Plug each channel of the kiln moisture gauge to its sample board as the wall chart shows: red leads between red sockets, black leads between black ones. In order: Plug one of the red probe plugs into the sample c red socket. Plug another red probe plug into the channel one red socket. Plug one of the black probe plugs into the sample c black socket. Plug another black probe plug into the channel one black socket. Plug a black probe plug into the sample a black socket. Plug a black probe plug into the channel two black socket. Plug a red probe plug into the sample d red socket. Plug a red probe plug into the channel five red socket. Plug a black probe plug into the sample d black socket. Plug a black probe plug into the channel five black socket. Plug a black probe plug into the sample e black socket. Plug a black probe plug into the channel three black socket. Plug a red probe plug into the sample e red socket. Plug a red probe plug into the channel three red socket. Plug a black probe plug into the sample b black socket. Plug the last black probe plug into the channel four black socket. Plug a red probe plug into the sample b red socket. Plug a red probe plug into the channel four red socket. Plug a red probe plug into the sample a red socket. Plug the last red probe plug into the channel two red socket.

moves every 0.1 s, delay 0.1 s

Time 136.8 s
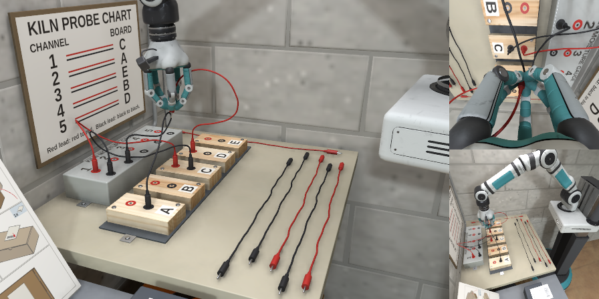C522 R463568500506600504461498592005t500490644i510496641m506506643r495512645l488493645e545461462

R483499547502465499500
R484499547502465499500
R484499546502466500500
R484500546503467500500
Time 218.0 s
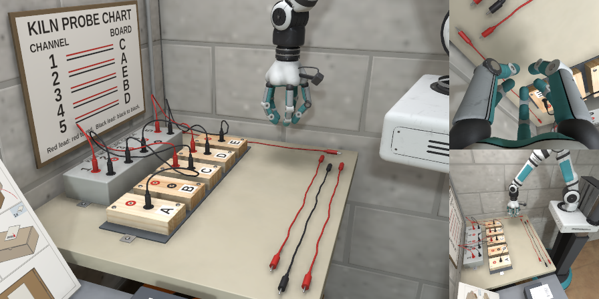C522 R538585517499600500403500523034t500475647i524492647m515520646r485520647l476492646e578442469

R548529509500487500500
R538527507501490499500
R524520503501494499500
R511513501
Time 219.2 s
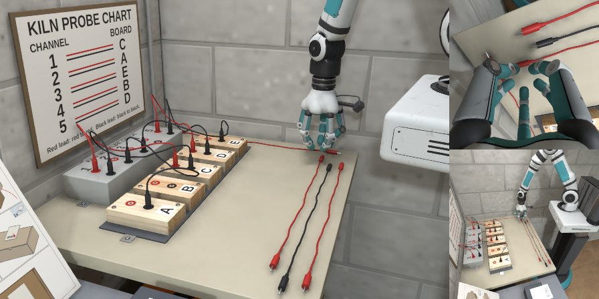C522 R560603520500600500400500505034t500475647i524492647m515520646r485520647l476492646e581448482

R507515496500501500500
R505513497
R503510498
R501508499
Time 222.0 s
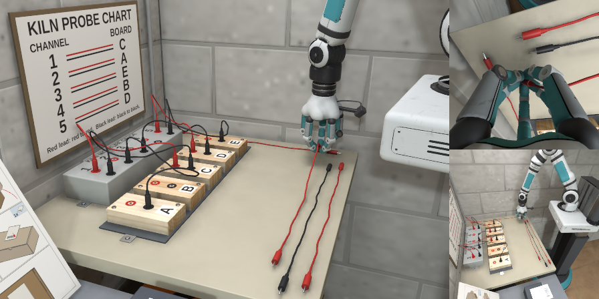C522 R557602518501600502400501491008t500489644i511494645m506512644r494509644l486494643e579447480

R473492508498469501500t500507496i488507492m495488493r508490492l507503496
R472499510499467500500t500509494i486508490m494487491r509488490l509503494
R472501511499466500500t500511493i484508488m492485489r511487489l511504493
R471500510500466501500
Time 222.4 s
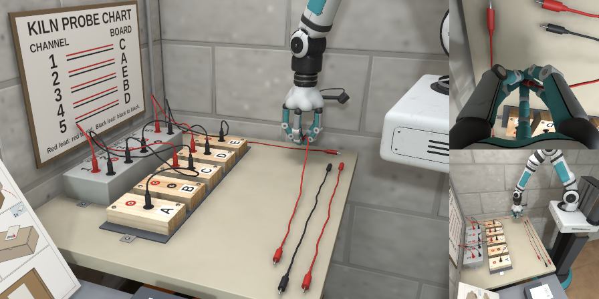C522 R547601522501600500413500451008t500488644i511494644m506512644r494509644l486494643e576449480

R471500510500466501500
R472499510500466500500t500510494m493485490
R472500510500466500500
R472500510500467501500
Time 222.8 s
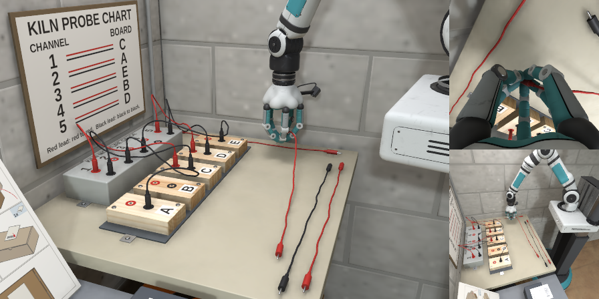C522 R532601527501600500455500411008t500489643i511494644m506512644r494509644l486494643e568454483

R471500510500468501500
R474502509500475501500
R477505509501484501500
R483505507501492500500i485509490m494486491r511488490l510503494
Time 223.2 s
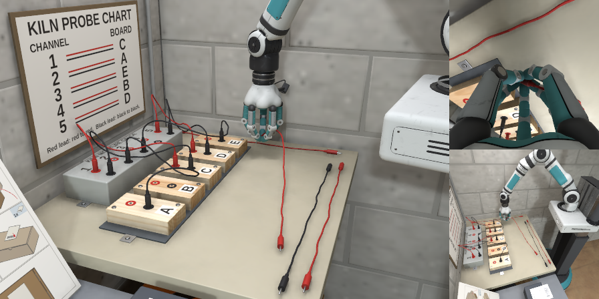C522 R520602531500600500491500400008t500489643i511494644m506512644r494509644l486494643e563459485

R487503505500497500500t500506497i491507494m497490495r508493494l505501497
R490499504
R492497503
R493496503r508492493
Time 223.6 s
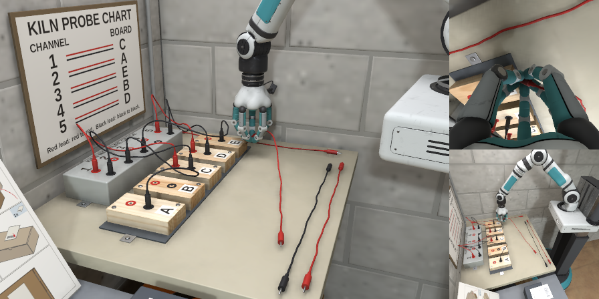C522 R515603533501600500494500400009t500488644i512494645m507512644r494510644l486494643e560462485

R492496504i489506493m495490493l506503496
R495496502i489504493m493491494r505490494l505503497
R496496502
R498494501t500507496m494491494r506490493l505502497
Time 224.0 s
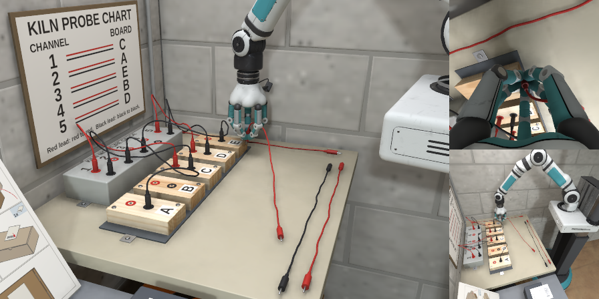C522 R512601534501600500494500400007t500488644i510496644m506509643r494509644l488496641e559463485

R500492500t500508496i489505493r507489493l506502497
R500482500i488505493m494490493r508489492l507503496
R499469500500502500500t500510495i486506492m493489492r509487491l509503495
R498455500500504500500t500511494i486506491m492488491r510487490l510504494
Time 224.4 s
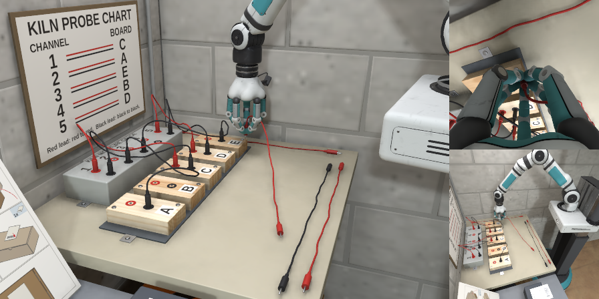C522 R512596535500600500493500400007t500488645i510496644m506509643r493509644l488496642e560461484

R497445500500505500500t500508495i490504493m495491494r507490493l506502497
R494446501499509499500t500509495i488505492m494490493r508488492l507503496
R490454502499514499500t500511494i486506491m492488492r509487490l509503495
R484471504498522498500t500512493i484506489m491486490r511485488l512504493
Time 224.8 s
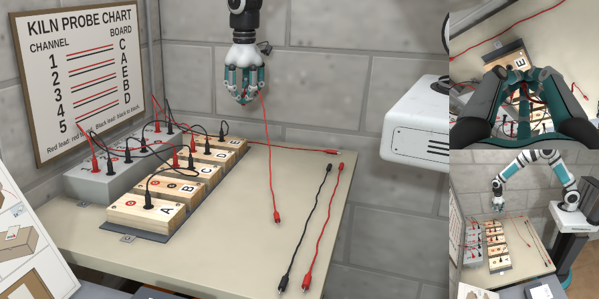C522 R509573535501600500481500402007t500488645i510496644m506509643r493509644l488496642e566452477

R479486505498529497500i483506489
R476497506497534497500m491486489r511484488
R475499506497535498500t500513492
R475499506497535499500
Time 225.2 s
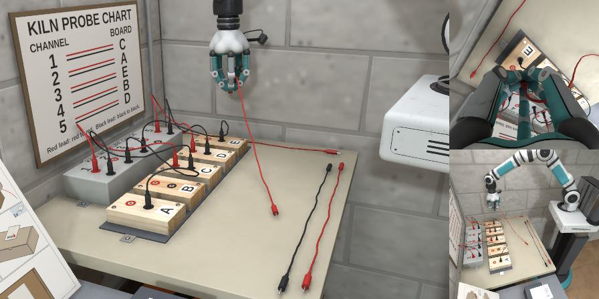C522 R498568538504600494435498424006t500488645i510496644m505509644r494509644l489496642e561457479

R475499506497536499500
R477503505497534499500
R480509505497530500500
R485521504497523501500
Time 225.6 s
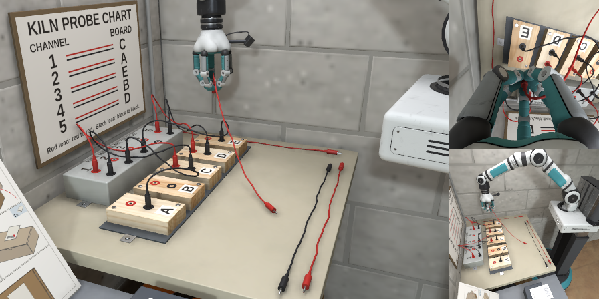C522 R488569540502599489408497460006t500489645i510496644m505509644r494509645l489496642e556463483

R492535502499514501500
R496544501500507501500t500512493m491486490r511485488l511504493
R498546500500504500500i484506489m492487490r510486489
R500536500500502500500t500513492i483507488m491486489r511484487l512504492
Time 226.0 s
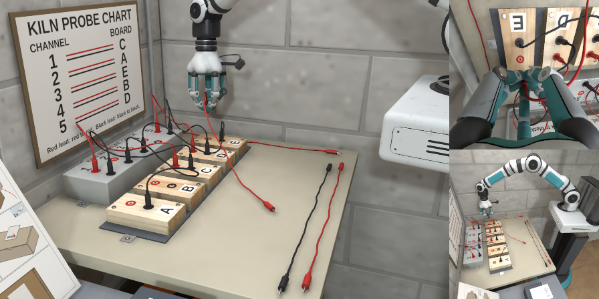C522 R484588541499599487402496480006t500488645i510496644m505509644r494509645l489496642e550475488

R501522500500501501500t500512493i484506489r511485489l511504493
R501509500t500511493i486506490m493488491r509487490l509503494
R501502500t500508495i489505493m495491494r507490493l506502497
hold
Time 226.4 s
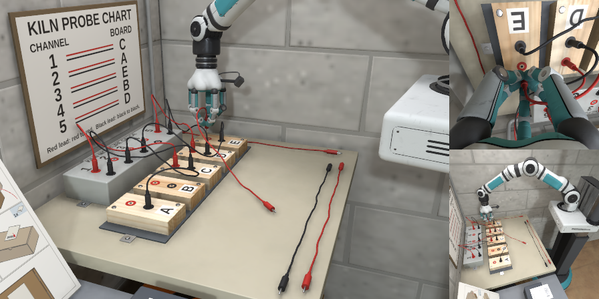C522 R484594541498599487402496481006t500488645i510496644m505509644r494509645l489496642e549478490

hold
R501500499t500512493i484506489m492487490r510486489l511504493
R502501499501500500500t500517489i478508483m488481484r514480482l518506487
R502502498501500501500i477508483r515480482
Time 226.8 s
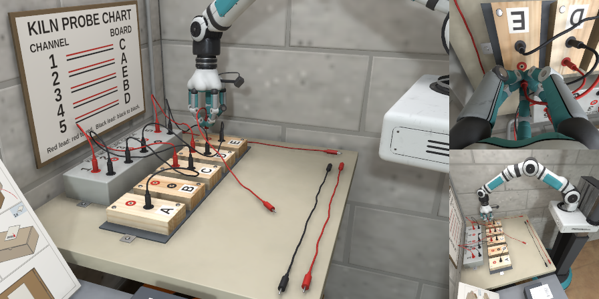C522 R484595541498599487402496481006t500489645i510496644m505509644r494509645l489496642e549478489

R502503498501500501500m487481484
R503504498502500501500
R503504498502500502500
R502503498
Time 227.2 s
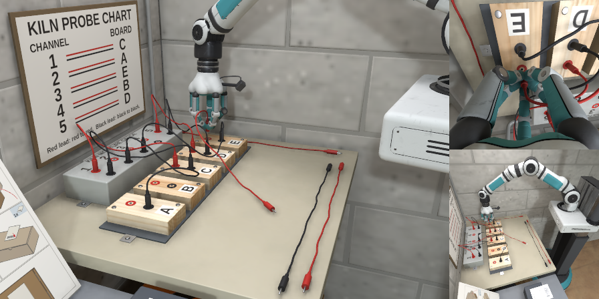C522 R485596540497599490402495480006t500489645i509496644m505509644r494509644l489496642e549477489

R502504499501500501500
R502505500
R502505500
R501505499
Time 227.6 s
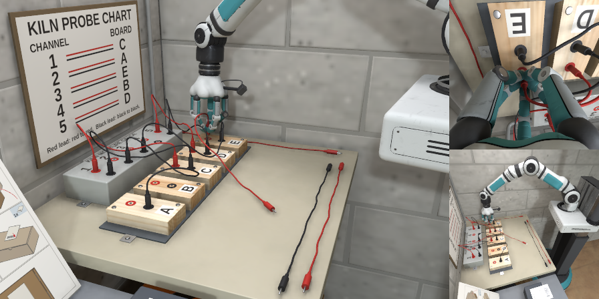C522 R485599540496599491402494480006t500489645i509496644m505509644r494509644l489496642e549477489

R501505499
R501505500t500519487i475509480m486479481r516478480l520507485
R501507500t500522485i472510476m484477477r517475476l523508482
R501507500t500524482i469511472m482474473r519473472l526509479
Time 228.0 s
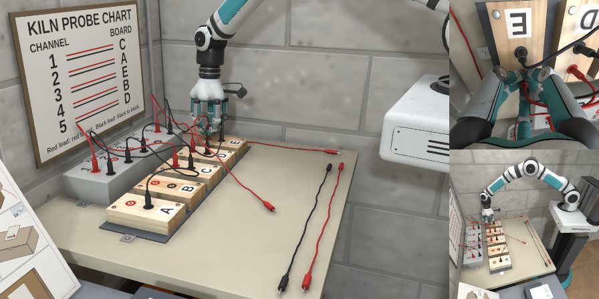C522 R485601540495599491402494480006t500489645i509496644m505509644r494509644l489496642e549478489

R501507499r519472471l526509478
R501509499
R501511499
R501512499
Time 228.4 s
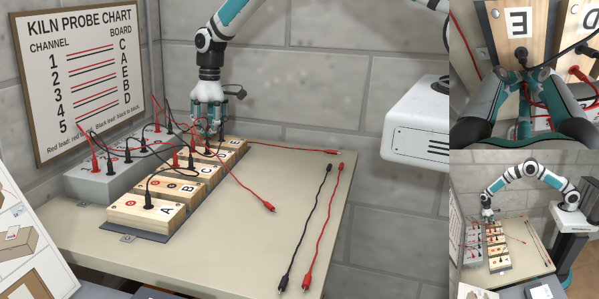C522 R485602540495599491402494480005t500489644i509496644m505509643r494509644l490496641e548480490

R501510499
R501511499
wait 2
R501509499t500516489i478508483m488481484r514481483l518506487
R501507499t500504498i494502497m497495497r504495497l505502498
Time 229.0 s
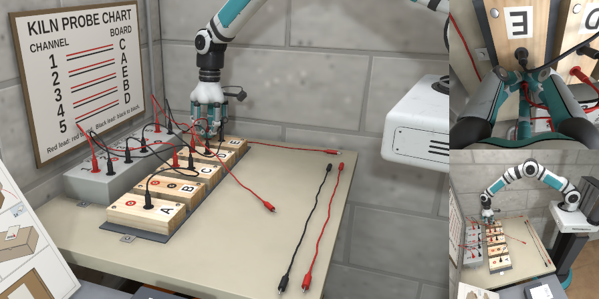C522 R485602540495599491402494480005t500489644i509496644m505509643r494509644l490496641e548480490

R501504499t500499500i500500501m500501500r499500500l500500501
R502502499i500500499l499500500
Rt500500499i500500499m500500499r500500499
R501500499t500500499i500500499m500500499r500500499l500500499
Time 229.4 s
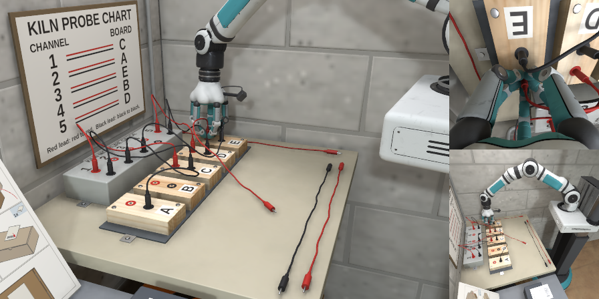C522 R485603540496599491402494480009t500487645i511496645m506511644r493510645l488496642e548480490

R501496499t500497500i503499500m502502500r498502500l497499500
R501490499t500490501i510497501m506508501r494508501l489497502
R501476499501500499500t500488501i512497501m508509502r493510501l485495503
R502463499502500499500t500492501i509498501m506507502r495507501l489497503
